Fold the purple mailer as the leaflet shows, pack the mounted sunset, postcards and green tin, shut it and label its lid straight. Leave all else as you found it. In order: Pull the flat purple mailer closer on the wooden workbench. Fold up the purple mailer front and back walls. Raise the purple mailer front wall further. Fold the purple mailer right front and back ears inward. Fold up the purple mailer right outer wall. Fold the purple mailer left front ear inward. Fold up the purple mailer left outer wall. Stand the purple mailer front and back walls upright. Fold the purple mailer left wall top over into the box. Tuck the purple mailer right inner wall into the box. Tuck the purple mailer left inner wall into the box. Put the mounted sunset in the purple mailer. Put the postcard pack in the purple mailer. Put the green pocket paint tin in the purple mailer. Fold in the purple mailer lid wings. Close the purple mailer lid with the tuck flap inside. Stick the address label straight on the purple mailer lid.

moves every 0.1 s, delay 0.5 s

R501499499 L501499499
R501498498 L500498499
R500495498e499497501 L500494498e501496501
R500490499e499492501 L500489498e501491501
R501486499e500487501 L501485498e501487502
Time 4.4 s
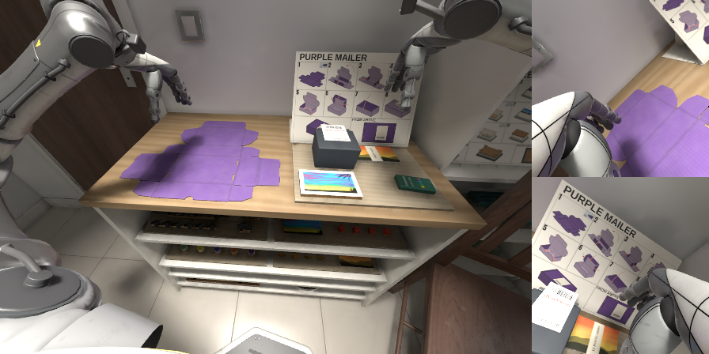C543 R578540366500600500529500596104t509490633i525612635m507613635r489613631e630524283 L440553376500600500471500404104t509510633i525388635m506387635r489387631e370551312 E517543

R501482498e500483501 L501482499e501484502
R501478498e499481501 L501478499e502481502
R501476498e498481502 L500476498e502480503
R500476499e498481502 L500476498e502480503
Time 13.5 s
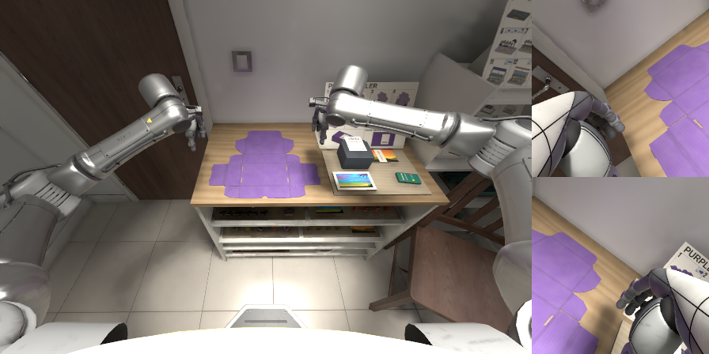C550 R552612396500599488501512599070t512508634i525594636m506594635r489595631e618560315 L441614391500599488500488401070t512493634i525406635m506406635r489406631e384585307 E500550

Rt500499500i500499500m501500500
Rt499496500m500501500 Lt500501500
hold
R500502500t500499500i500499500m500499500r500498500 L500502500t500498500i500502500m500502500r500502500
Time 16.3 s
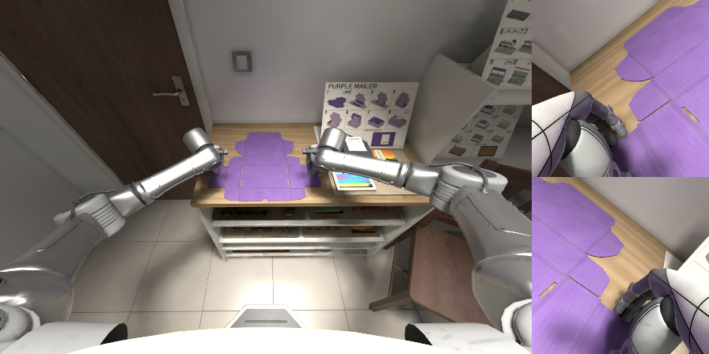C550 R553657396500599488500512599047t514520634i525585636m507582635r489582631e612585312 L449657396500599487500487401046t514479634i525416635m506418635r489418631e397604305 E500550

R500502470 L500502470
R500501472 L500502472
R501501481 L500502482
Ri499498501
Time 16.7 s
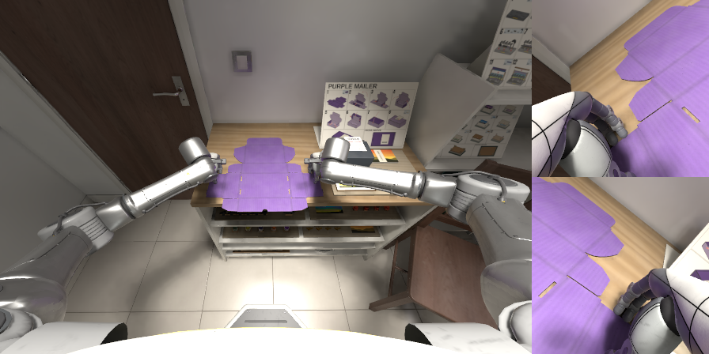C550 R553657384500599488500512599046t514520634i525582635m507582635r489582631e619586306 L449657384500599488500488401045t514479634i525418635m506418635r489418631e391607298 E500550

R500501499499501500500 L499502498
hold
R500502498i500501500
R500500498 L499500498
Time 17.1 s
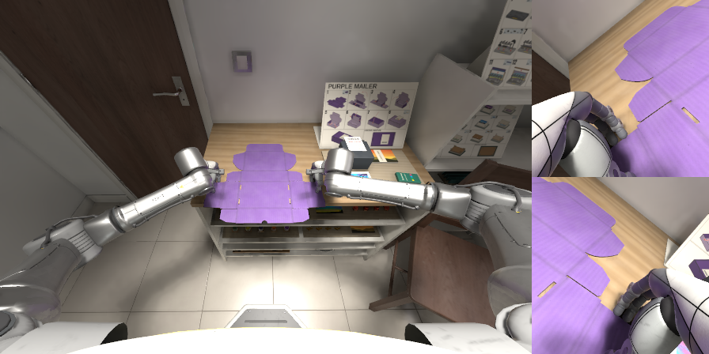C550 R553657372500599487500513599045t514520634i525581635m507582635r489582631e624587301 L449657373500599487500487401045t514479634i525419635m506418635r489418631e387609291 E500550

R500493502 L499493502e499493507
R499484505i500502500e498488509 L499484507499500499500i500501500m500501500
R494474502e499484510 L500475512499501496500
R486471496501500500500t500499500i500502500m500501500r500502500 L500472515499502492500t500499500m500502500r500502500
R475479491503500500500 L500479514498503487500
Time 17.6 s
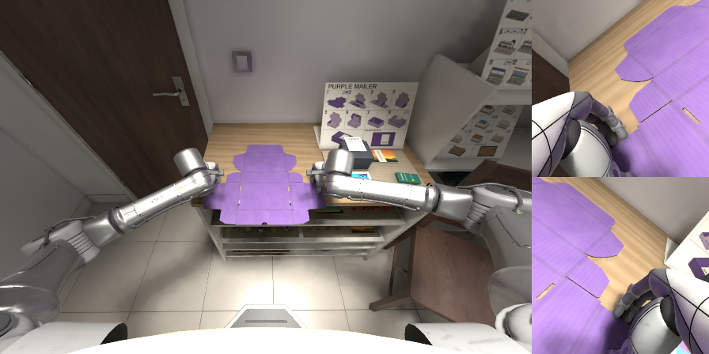C550 R553657372499599487501513599044t514520634i525579636m507582635r489582631e624588300 L449657373500599487499487401044t514479634i525419635m506419635r489418631e386610290 E500550

R465490487504500500500t500498500i500502500m500502500 L499489512497504484500t500498500i500501500m500502500
R461497486504500499500t500498500i500502500m500502500r500501500 L499494512497504483500t500494499i500503500r500501500
R460499485504500499500e475514513 L499496512497504482500t500498500i500501500r500501500
R461499485504499500500t500498500i500502500m500502500r500502500 L500497511497504482500t500496500i500502500m500502500r500502500
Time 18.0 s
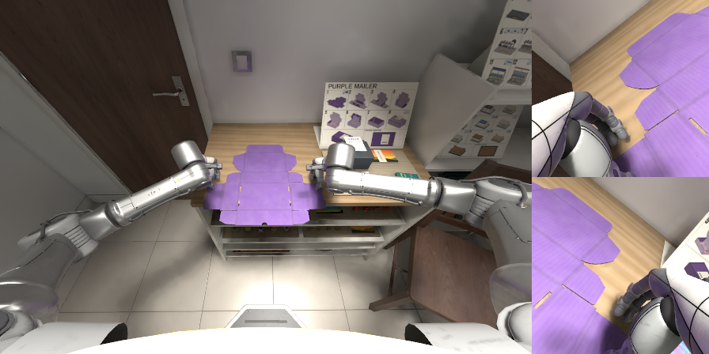C550 R551649373499599487501513599046t514520634i525582635m507582635r489582631e624583303 L449650376504599485498485401043t514479634i525420635m506419635r489418631e385604294 E500550

R461499485504499500500 L500497511497504482500t500499500
R461500485504500500500t500497500i500503500m500502500r500503500 L500498511497504482500t500495499i500503500r500502500
R461500486504500500500t500498500i500501500r500501500e469514511 L500498511497503482500t500499500i500501500m500502500
R462500486504500500500t500497500i500503500m500503500r500503500e468512511 L500498511497503483500t500498500i500501500m500501500r500502500
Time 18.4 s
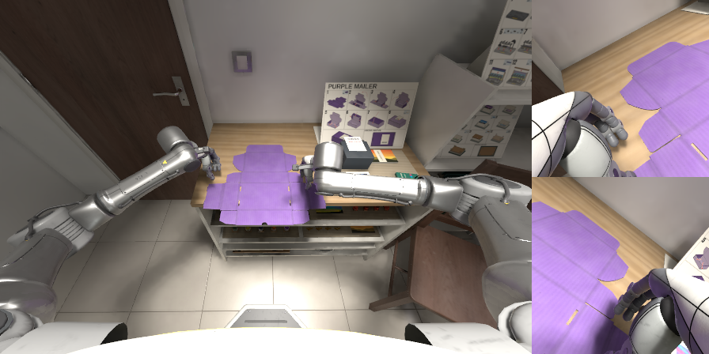C550 R539645369500600492501508600049t513518634i525583635m507584635r489584631e618587306 L450645382523595480489482402040t514477634i525421635m506421635r489420631e383602295 E500550

R462499485504500500500t500499500i500501500m500501500r500501500e467513509 L501498511497504483500t500493499i500504499m500503499r500502500
R462499485504500500500t500497500i500503500m500503500r500503500e465513508 L501499511497504483500t500499500i500501500m500501500
R462499486504500500500t500499500i500501500m500501500r500501500e464511507 L501499510497503483500t500493498i500505499m500503499r500502500
R462501485504499500500t499497500i500503500m500503500r500503500e464510505 L502498511498503483500t499503501i500499501m500500501
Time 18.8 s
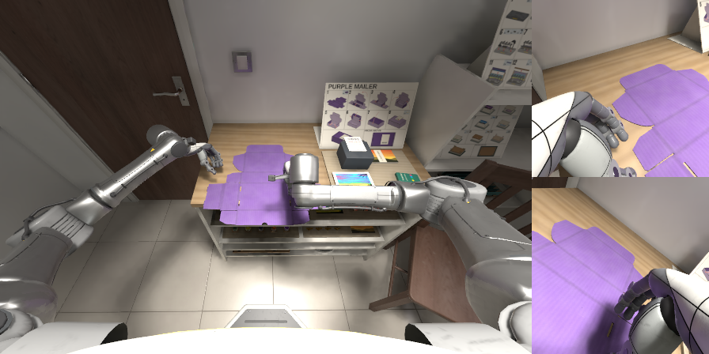C550 R521645363500600498501502600053t513516634i525586635m507586635r489586631e607594311 L451644387546585473478481404034t515474634i525424635m506423635r489422631e384602295 E500550

R464505486504499501500t500499500i500501500m500501500r500501500e465510503 L502499511497504483500t500498500i500501500m500501500r500502500
R474517489503500501500t500498500i500502500m500502500r500502500 L502499511497504483500t500490498i499505499m500503500
R486526494 L503499510497503485500t499500500i500501500m500501500
R495519497 L503499504498502491500t499505501m500501500
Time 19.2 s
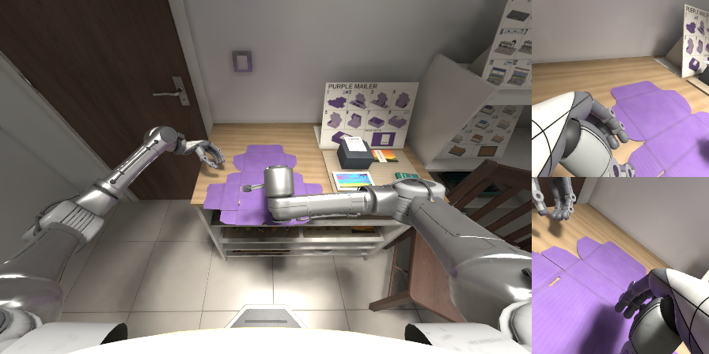C550 R504645357500600505501495600058t513514634i525588635m507588635r489588631e592599315 L452643391564568465467483407026t515469633i525427635m506426635r489424631e389602300 E500550

R500506498t500499500
hold
L500498498t500501500
hold
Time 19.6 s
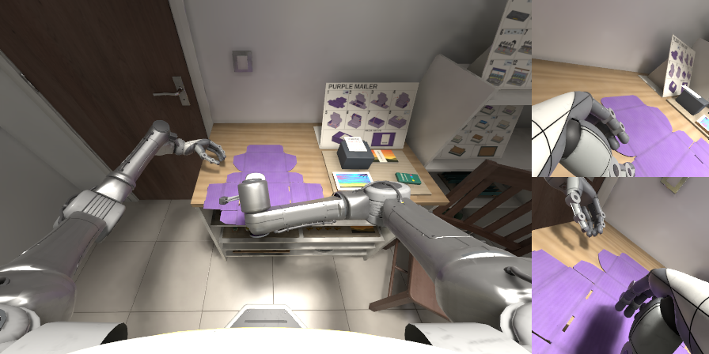C550 R489651352500599510501490599062t512512634i525590635m507590635r489591631e577606314 L454642397579544458458490410018t516464633i524430635m506428635r489427631e403601311 E500550

hold
L502498498
R502499499 L502497497
hold
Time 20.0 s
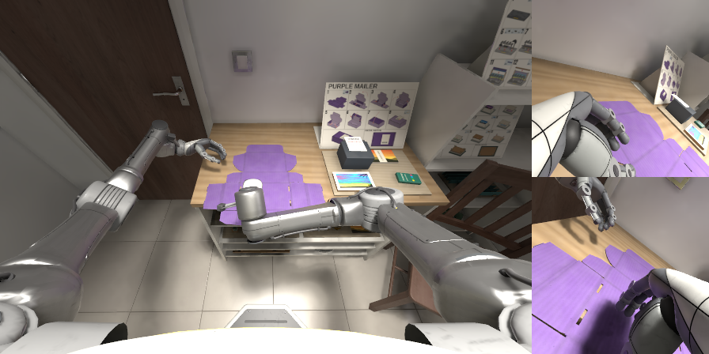C550 R488654352500599510501490599064t512511634i525591635m507591635r489591631e576607314 L454641398581540456456491411027t515471634i525428635m506428635r489427631e404600312 E500550

hold
hold
R500505498506500500500
R500509496511500500500
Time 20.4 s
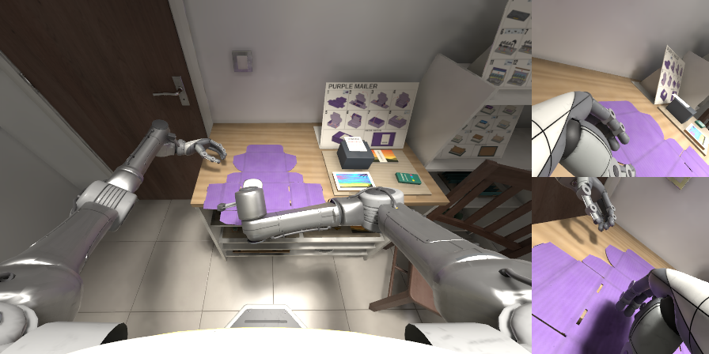C550 R488654352500599510501490599064t512511634i525591635m507591635r489591631e576607314 L454641398581540456456491411027t515471634i525428635m506428635r489427631e404600312 E500550

R500507494515500500500e497507495
R500504493518500500500e496507495
R500503493519500500500e495508494
R500504493519500500500e494508493
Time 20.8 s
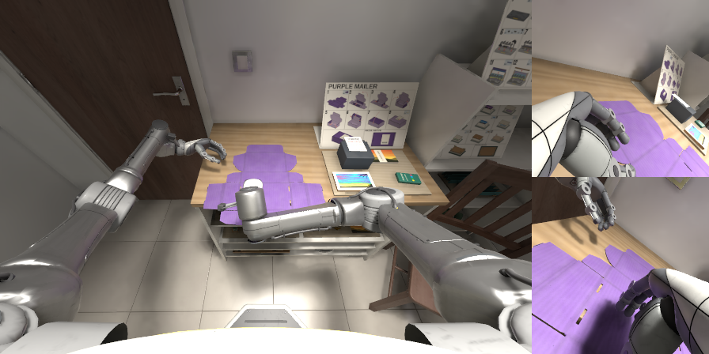C550 R488654352500599510501490599064t512511634i525591635m507591635r489591631e577607314 L454641398581540457456491411027t515471634i525428635m506428635r489427631e404600312 E500550

R501504494519500500500e494508493
R501504495519500500500e493509494
R501504495519500500500e491509494
R501504495518500501500e491507494 L504499498
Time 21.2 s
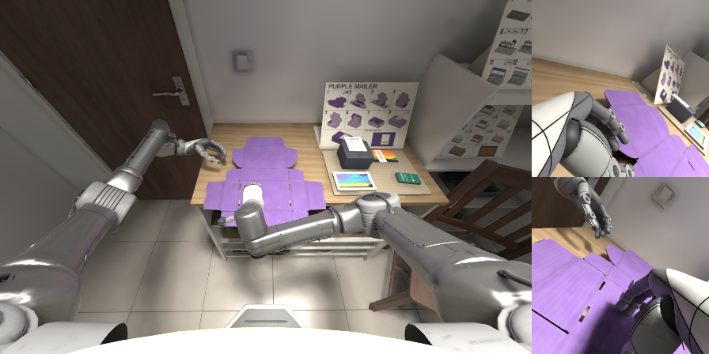C550 R488656351500595531501469595064t512511634i525591635m507591635r489591631e576611311 L454641398581540457456491411027t515471634i525428635m506428635r489427631e404600312 E500550

R501502497511500501500 L519498495500502499500
L536498491499504499500
L544498489499505499500
R501499499 L544499489499505499500
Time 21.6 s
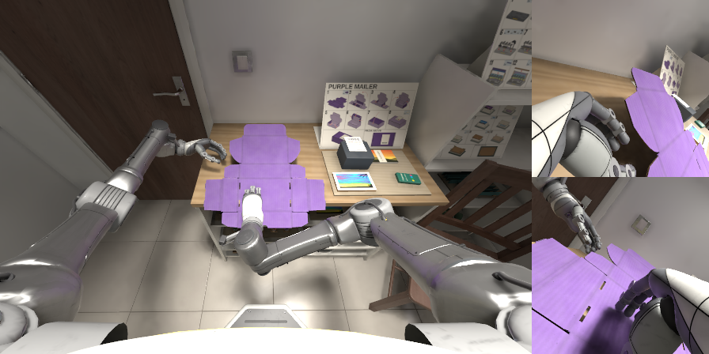C550 R488658349501583556500444583064t512511634i525591635m507591635r489591631e573614308 L454641398581540457456491411027t515471634i525428635m506428635r489427631e404600312 E500550

L543499489499504499500
R500500500499500500500t500499500i500502500m500502500r500502500 L540498490499504499500e515504504
R501500501493500500500 L525500494
R501499502487500500500t500498500 L509501500500501500500
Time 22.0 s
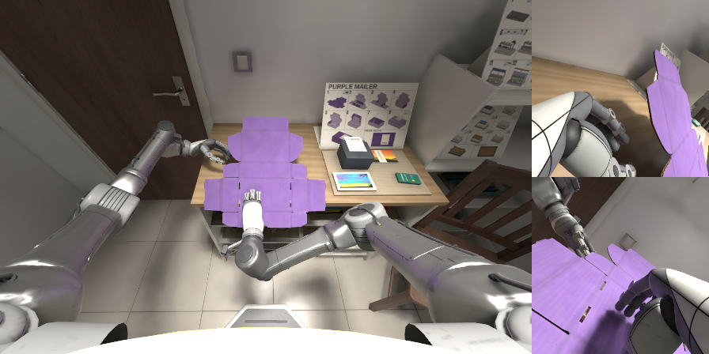C550 R488659349500572569501431572065t512510634i525591635m507591635r489591631e571617307 L462641396580539454453491412027t515471634i525428635m506428635r489427631e406602312 E500550

R501498501484500500500t500498500i500501500m500502500r500502500 L501502502500501501500
R500498501483500500500i500501500e506493506 L501501502500501502500
R501498500483500500500t500497500i500503500m500503500r500503500 L501502500500501502500
R501498500484500500500t500498500m500502501r500502500 L501502499500501502500
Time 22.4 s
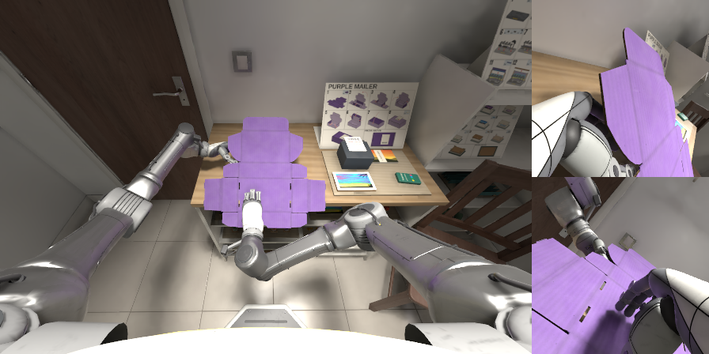C550 R487659349500573569501431573065t512510634i525591635m507591635r489592631e570617307 L480641392577537448447490416027t515471634i525428635m506428635r489427631e412606312 E500550

R501499501484500500500t499497500i500504500m499504501r500503500 L501502500500501502500
R501500502484500500500i500502500m499502501r500501500e503492506 L502503500500501503500
R501501502485500499500t499496500i501505500m500505501r500504500 L502504499501501503500t500502501
R501503502486500499500t500498500i501503500m500503501r500502500 L502505498501502503500t499503501
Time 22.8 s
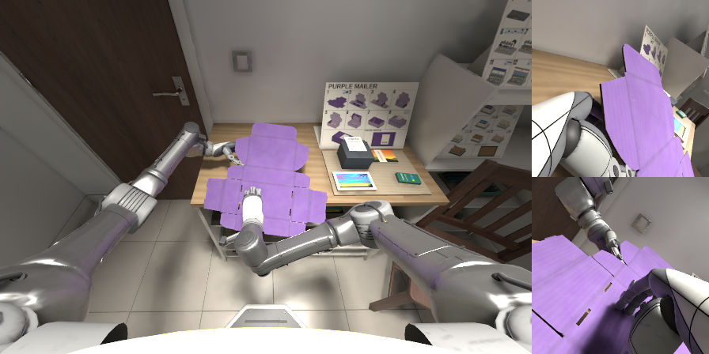C550 R487659349500586551501449586069t512508634i525594635m507594635r489594631e574614308 L482642392575538446446489417027t515471634i525428635m506428635r489427631e415604314 E500550

R501504501486500500500t499496500i501507500m500507501r500505500 L502505498500502503500
R501504501486500500500t500499500i502505500m500505501r500501500 L503505497500502503500t499507501
R502505501486499500500t499496500i502509500m500509501r500504500 L503506496500502503500
R501506501486499500500t500499500i502507500m500507501r500501500e501494505 L503506494501502503500t498509501
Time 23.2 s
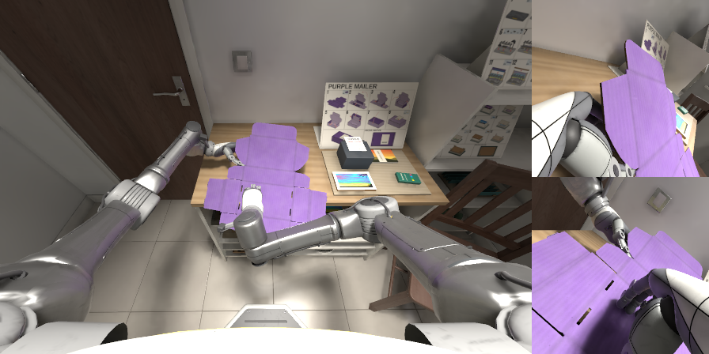C550 R487657349500595530501470595075t511505634i524597635m506597635r489597631e575612311 L482644393573540445445488418025t515469634i525428635m506428635r489427631e417603316 E500550

R501506501486500499500t499495500i502510499m500511500r500505500e499494506 L503506493501502504500t498510501
R501505500487500499500t500498500i502507499m501509500r500502500e499495504 L502506493501502504500t498510501
R501505499491500500500t499495499i500505499m501513500r500505500 L501501491502500504500
R502505498t500498500i499498501m501511501r500502500 L501496488503498505500t498508501
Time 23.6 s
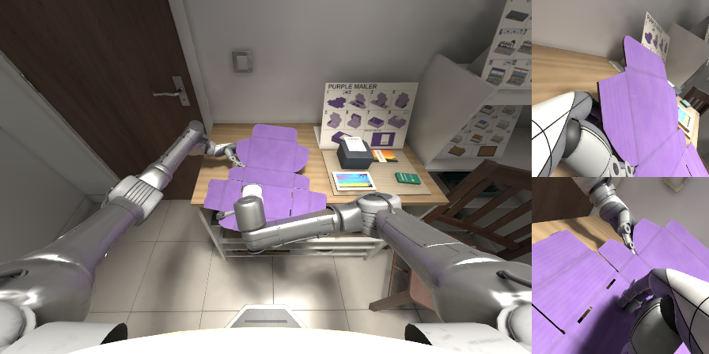C550 R487656349500599512501488599082t511502634i524600635m506600635r489601631e576610312 L482646393570543443443486419022t516466634i525428635m506428635r489427631e419601318 E500550

R501505496t499495500i499500501m501515501r500505500 L501495485504497505500
R501504496t500499500i499497500m501512500r500501500 L501495485504497505500
R501505497t500497500i500501500m502514500r500504500 L501496486504496504500t499505501
R502505498t500497499i500503499m502515499r500504500 L501499488503496503500
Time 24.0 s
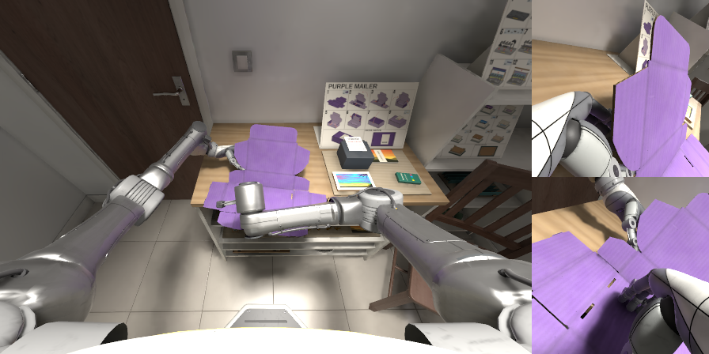C550 R487656348500600495501505600093t510498634i526609635m506604634r489605631e576608314 L482649391566547441441484421025t515470634i525428635m506428635r489427631e419601318 E500550

Rm502515499 L501505502500499499500t499504501
L501511518497501495500
L502512523496502494500t499503501
Rm501504499 L501511520497502495500t500501501
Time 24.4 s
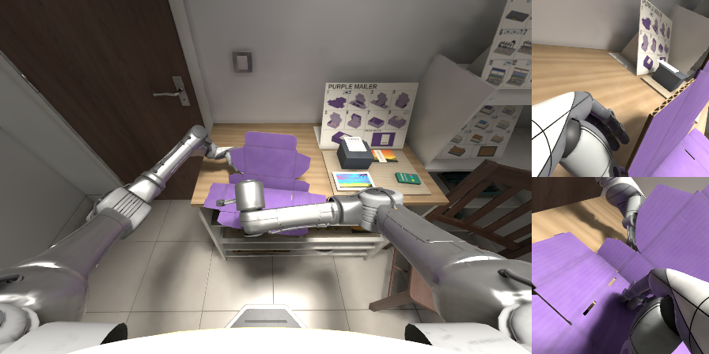C550 R487656347500600493501507600100t509493634i525609636m506609635r489609632e576608314 L482648387564555446445484418029t515473634i525428635m506428635r489427631e410606311 E500550

R501503498499500500500m500503499 L500508516498502496500
R499496491503500500500m500502500 L501504507499501498500t500499500
R497489484508500500500m500499500 Lt500498499
R496489478512500500500m499493501 Lt501497499
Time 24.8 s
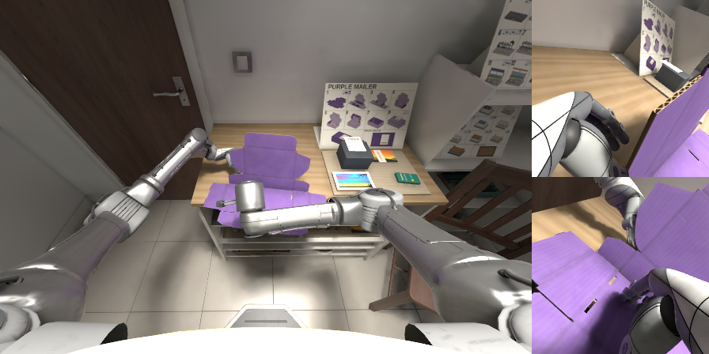C550 R487656347500600493501507600104t509490633i525612635m507619635r488613632e576608314 L482650389566554448446485417030t514474635i525428635m506428635r489427631e412607312 E500550

R495495478512500500500m499492501e494506496 Lt501497499r498496502
R497499487507500500500 Lr498496502
hold
Rm500499500 Lt500499500r498496502
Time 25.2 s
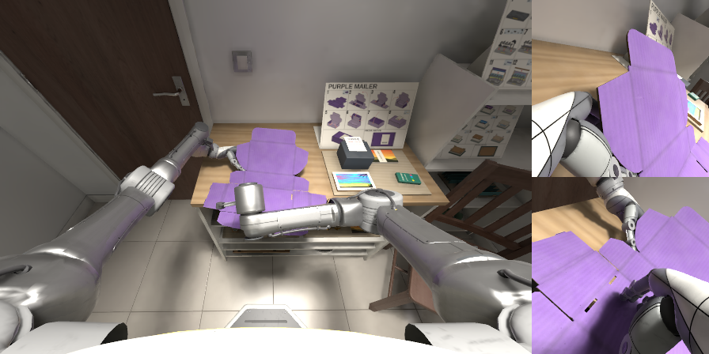C550 R487656345500600496501504600104t509490633i525612635m507622634r488613632e575609313 L482653395568547444443486419031t514475636i525428635m506428635r490430630e426597322 E500550

Lr498495502
R501499499 Lr498494502
hold
R510500497500502500500 L500501498r498493502
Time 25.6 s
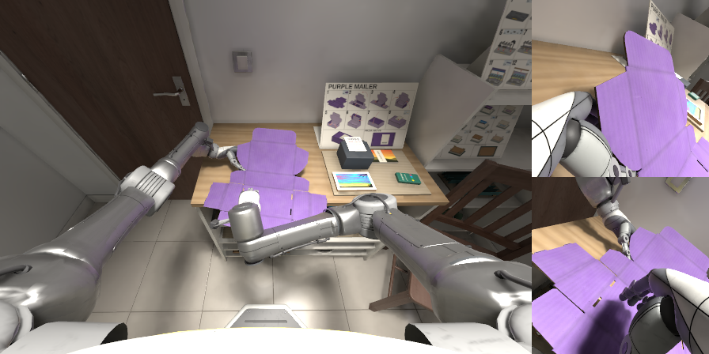C550 R485653339500599512501488599104t509490633i525612635m507614635r489613632e574611312 L482653396568548444443486419027t515472634i525428635m506428635r489429631e426597322 E500550

R525501493500504500500 L501501500
R535501491500506500500e527503491 L501500501r498492502
R538501491500506500500e529502490 L501499501499499501500
R537502491500506500500e529502489 L501499501r499490502
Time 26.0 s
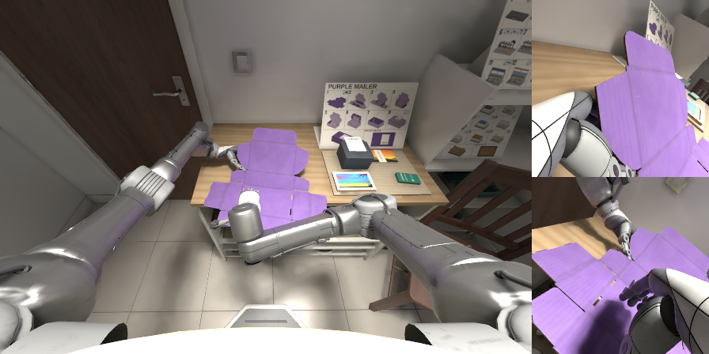C550 R485653339500599511501489599104t509490633i525612635m507613635r489613632e573611312 L482653396567548444443486419026t515471634i525428635m506428635r489430631e426597322 E500550

R536503491500506499500e529501488 L501499501e515485510
R535506493500505499500e529499487 L501498501e516487508
R534513495500503500500e531496485 L502497500r499492501e513497502
R525512502 L501498498e508502498
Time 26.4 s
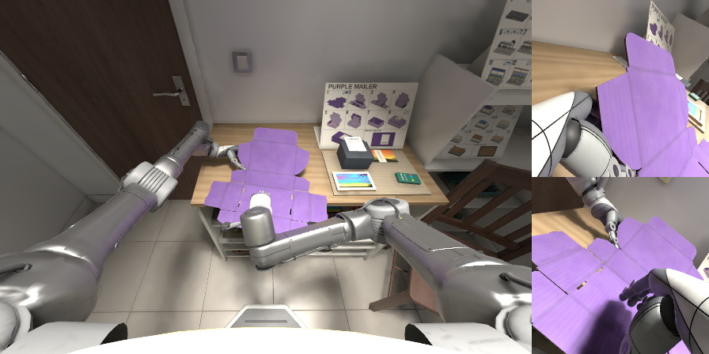C550 R496653336500599511508489599104t509490633i525612635m507613635r489613632e581612309 L483653397568548444443486419026t515471634i525428635m506428635r488430631e428595324 E500550

R513505508 Le504500499
R505500513500498499500 Lr500498501e502498500
R503499514500495499500 L499499497500499500500r500499501e501499500
R504499514500494500500 Lr500500501e501499500
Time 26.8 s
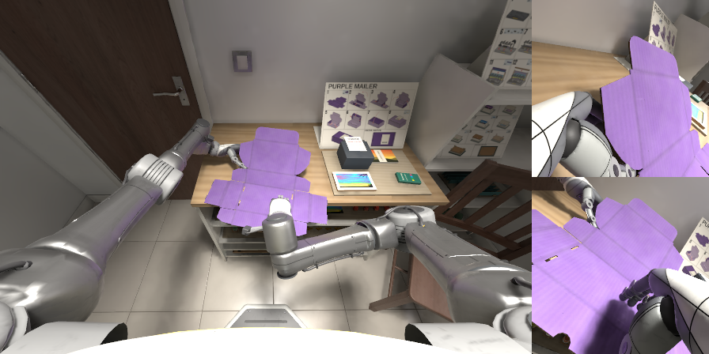C550 R512655332501599511515489598104t509490633i525612635m507613635r489613632e594613303 L483652398568548444443485419026t515471634i525428635m506428635r488425632e433591326 E500550

R505499513500493501500 Lt500501500r500501500
R505499513500493501500
R506499513500493500500 Lr500501500
R504499510501495500500 Lr500502500
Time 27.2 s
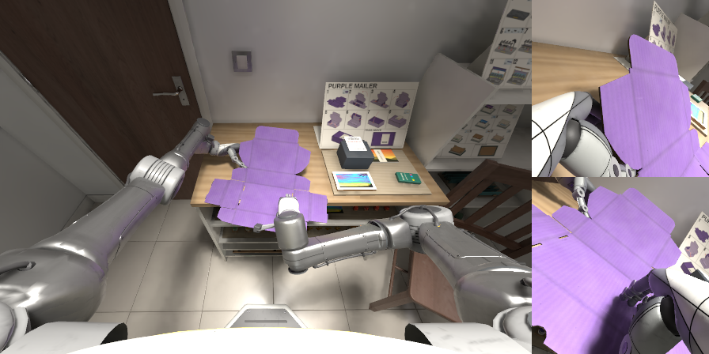C550 R518658336502599511513489598104t509489633i525612635m507613635r489613632e601610301 L483652399568548444443485419026t515471634i525428635m506428635r488423632e434592326 E500550

hold
Rt500501500 Lr500503499
hold
R499500499500500500500t500499499 Lr499502499
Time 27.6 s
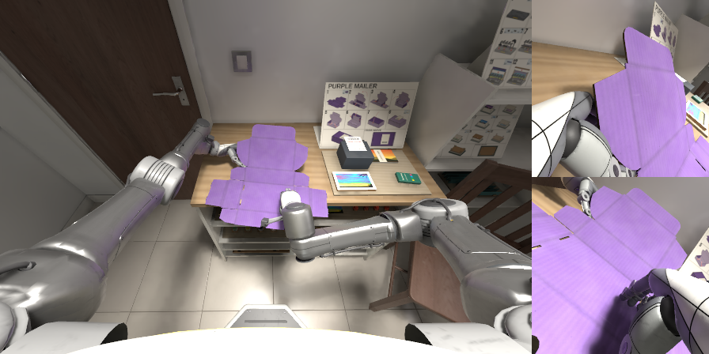C550 R520658342500599511503489599104t509489633i525612635m507613635r489613632e606604303 L483652399568548444444485419027t515471634i525428635m506428635r489424632e434592326 E500550

Rt500497499 Lt500500499
Rt500496498
R500499499 L499497495
Rt500501501 L498497495t500500501
Rt500504502 Lr501500500
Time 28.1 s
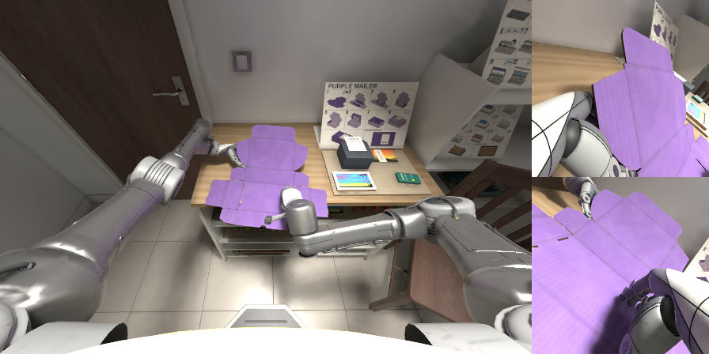C550 R520658344500599512500488599104t509490632i525612635m507613635r489613632e608602303 L483653399568548444444485419027t515471634i525428635m506428635r489427631e434592326 E500550

hold
hold
R506494489505503500500t500502501
R513489479510506500500t500502501e505509487
R516491475512507499500e506511485
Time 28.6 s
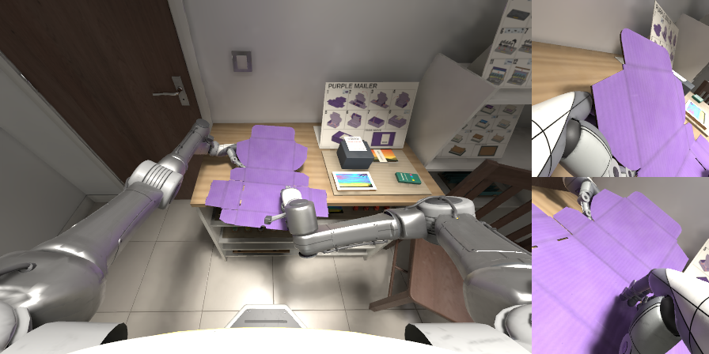C550 R520658344500599511500489599104t508486631i525612635m507613635r489613632e608602303 L482652398568548444444485419027t515471634i525428635m506428635r488427631e432595324 E500550

R516496476511507499500t500499500e505512484
R514509482507505499500e506511485
R512518490e507506487 Lt500500499
R508514500e506500494
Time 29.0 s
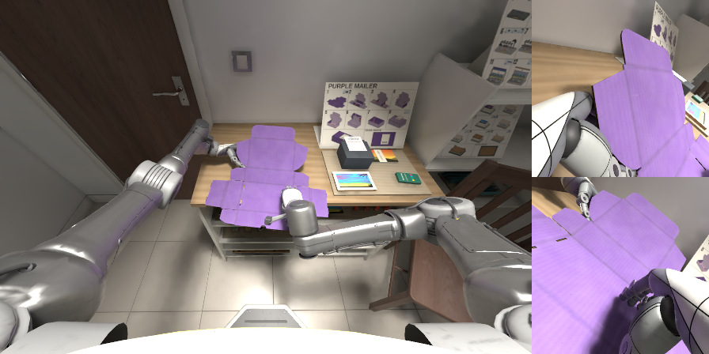C550 R521657343500599514502486599104t509490633i525612635m507613635r489613632e609603301 L482653398568548444444485419027t515471635i525428635m506428635r489427631e432595324 E500550

R504504507500500500500e504495502
R503500511500499500500
R503499512500497500500
R503499511500495500500
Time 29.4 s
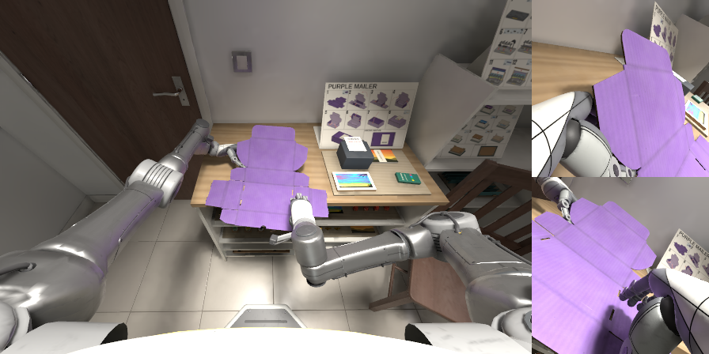C550 R528656334503596528510471595104t509490633i525612635m507613635r489613632e611608295 L483652398568548444444485419027t515471635i525428635m506428635r489427631e433594325 E500550

R504498511500495500500
R505499511501495500500t500501500 Lt500500501
R504499511501494501500
R502499506t500502501
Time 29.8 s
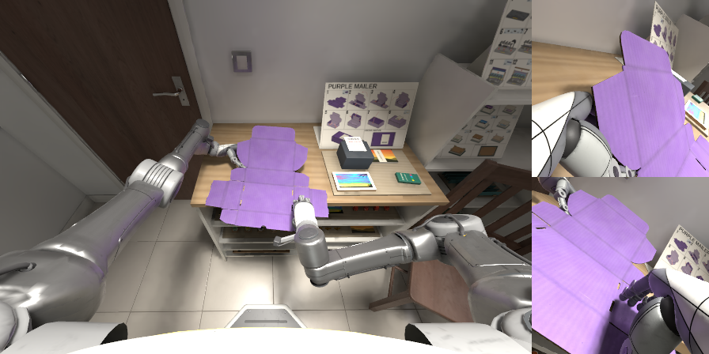C550 R531660337503596529510471595104t509490633i525612635m507613635r489613632e613607294 L483653398568548444444485418027t515471634i525428635m506428635r489427631e433594325 E500550

R501499502500499500500
hold
Rt500503501 Lt500501500
R497499498e497499504 Lt500502500
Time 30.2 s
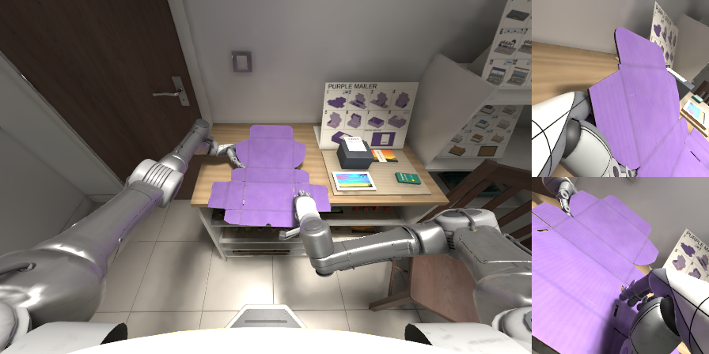C550 R532660342501596529503471596104t509488633i525612635m507613635r489613632e617603295 L482653398568548444444485418026t515470634i525428635m506428635r489427631e433594325 E500550

R483499491t500504501e486508507
R467499486e472518510
R457499488e461522513
R451499494e454522515
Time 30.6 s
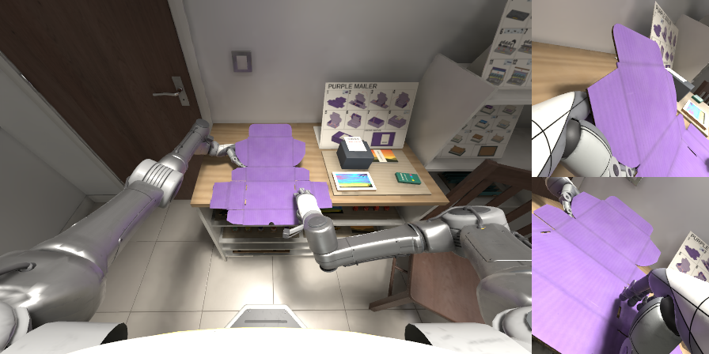C550 R533660344500596529500471596104t509488632i525612635m507613635r489613632e619601295 L482653398568548444444485418026t515470634i525428635m506428635r489427631e433594325 E500550

R449499497t501506502e450520514 Le506494504
R450499497e450517512 Lt500501500
R451499497t500501500e450514510 Le503495503
R454499497t500499500e454511508
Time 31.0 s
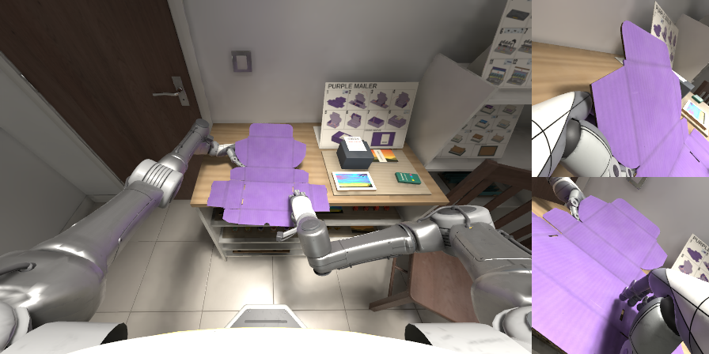C550 R526660341500596529500471596104t509488632i525612635m507613635r489613632e613604297 L482652398568548444444485419026t515470634i525428635m506428635r489427631e432594325 E500550

R472498501t500497499e472504506 Lt500499500e504494503
R491498506499500501500e492498504
R501499509495500501500e501494505
R502500509491500500500
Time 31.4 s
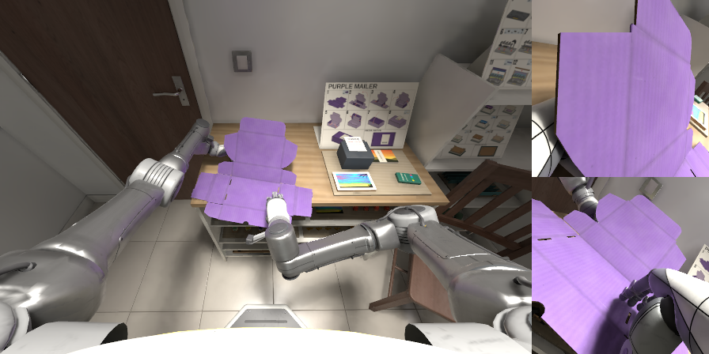C550 R505660340500596529500471596104t509492634i525612635m507613635r489613632e593613303 L483652398568547444444485419027t515471634i525428635m506428635r489427631e433594325 E500550

R501500508489500500500
R501502506489499500500 L501498496
R501503504492499500500 L509497493
R501504502 L517496489500501501500
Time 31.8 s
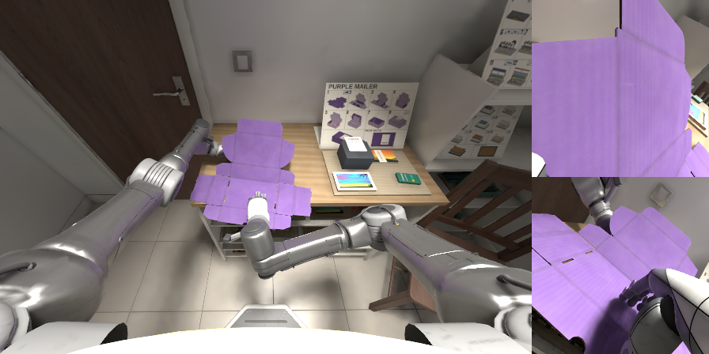C550 R492660341500596528500472596104t509491633i525612635m507613635r489613632e580615306 L483653398568547444444485419027t515471634i525428635m506428635r489427631e434594325 E500550

Rt500503501 L515493483500502501500
L510490480500501501500t500501500
Rt500503501m503499502 L506490476503498505500
Rt501504501 L504490473507495509500
